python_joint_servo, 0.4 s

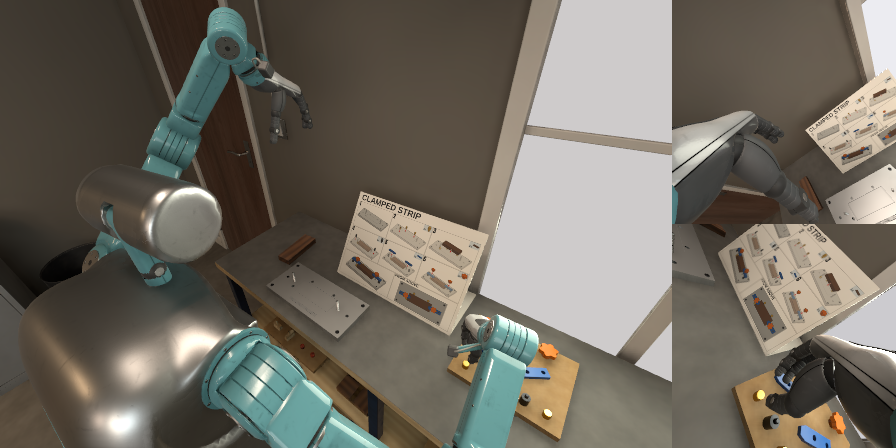R joints 18 53 15 102 68 -82 -20, 478 -447 86, 0 0 -100, 92 40 0, 27, tips 15 26 125, 24 68 126, 6 68 125. L joints 141 3 -63 57 78 -115 52, 480 31 550, 0 0 -100, -100 0 0, 96, tips 15 12 123, 21 -106 124, 4 -106 125. Torso joints 257. Base. Camera -19 -474 760, 64 52 -56, 58 -81 -7
right.servo_j([0.307, 0.917, 0.262, 1.787, 1.188, -1.438, -0.352])
right.gripper.move(0.027)
right.move_thumb(0.015, 0.026, 0.125)
right.move_index(0.024, 0.068, 0.126)
right.move_middle(0.006, 0.068, 0.125)
left.servo_j([2.453, 0.052, -1.091, 0.996, 1.353, -2.009, 0.913])
left.gripper.move(0.096)
left.move_thumb(0.015, 0.012, 0.123)
left.move_index(0.021, -0.106, 0.124)
left.move_middle(0.004, -0.106, 0.125)
torso.move(0.257)
base.move(0.000, 0.000, 0.000)

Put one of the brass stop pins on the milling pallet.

right.servo_j([0.262, 0.877, 0.242, 1.757, 1.152, -1.377, -0.394])
right.gripper.move(0.028)
right.move_thumb(0.015, 0.025, 0.124)
right.move_index(0.024, 0.068, 0.125)
